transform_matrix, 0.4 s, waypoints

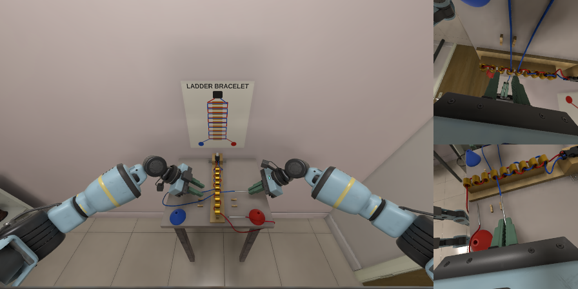R 487 -151 66, 4 66 -75, 100 -4 1, 3. L 470 66 99, -1 -71 -71, 100 -7 6, 26. Base. Head 0 40. Camera 138 0 620, 77 0 -64, 0 -100 0
right matrix: 0.022 0.999 0.039 0.487 0.746 -0.043 0.664 -0.151 0.665 0.014 -0.747 0.066; gripper: 0.003
left matrix: 0.097 0.995 -0.006 0.470 0.703 -0.073 -0.707 0.066 -0.704 0.064 -0.707 0.099; gripper: 0.026
base: 0.000 0.000 0.000
head: 0.000 0.699

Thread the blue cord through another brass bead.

right matrix: 0.065 0.992 0.107 0.494 0.818 -0.114 0.563 -0.267 0.571 0.051 -0.819 0.088; gripper: 0.000
left matrix: 0.174 0.985 -0.010 0.459 0.696 -0.130 -0.706 0.083 -0.696 0.116 -0.708 0.110
